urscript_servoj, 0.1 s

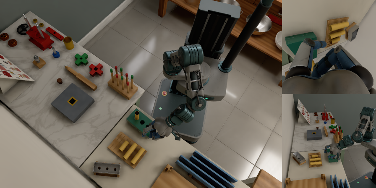R joints 75 -103 22 112 49 29 61, 529 -196 104, 36 -55 -75, 28 -70 65, 29, tips 0 -24 157, -23 0 94, 0 24 158, 17 0 124. Torso joints 516. Base. Camera 894 -172 1335, -43 -9 -90, -27 96 3
servoj([1.3164, -1.7969, 0.3917, 1.9506, 0.8572, 0.5143, 1.0711])
rq_move(209)
set_thumb([0.000, -0.024, 0.157])
set_index([-0.023, 0.000, 0.094])
set_middle([0.000, 0.024, 0.158])
set_ring([0.017, 0.000, 0.124])
set_torso([0.516])
set_base([0.000, 0.000, 0.0000])

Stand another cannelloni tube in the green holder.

servoj([1.3835, -1.7022, 0.4345, 1.8499, 0.6440, 0.4604, 1.3428])
rq_move(208)
set_index([-0.024, 0.000, 0.097])
set_ring([0.021, 0.000, 0.119])
set_base([0.000, 0.000, 0.0002])
